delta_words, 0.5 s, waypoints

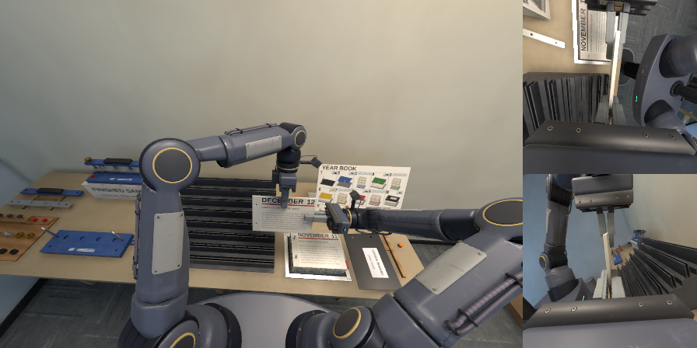R 157 523 324, -100 -1 5, 5 34 94, 6. L 75 476 346, -2 94 -34, -5 -34 -94, 5. Base. Camera 1595, 0 70 71, 100 0 0

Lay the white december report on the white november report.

R right 0 tipaway 0 close 6 L left 1 away 1 tipaway 0 open 21 B500500500
